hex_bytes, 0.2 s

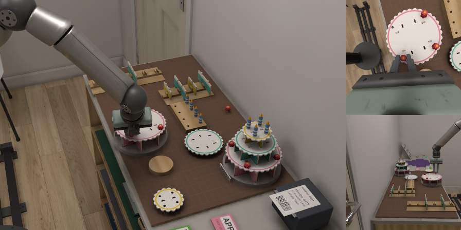R -120 906 1068, -9 89 45, 98 1 19, 18. Base. Camera 1004, 1 62 79, 100 -1 0

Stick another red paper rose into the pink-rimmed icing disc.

7F77FF813800800800D9C800800800
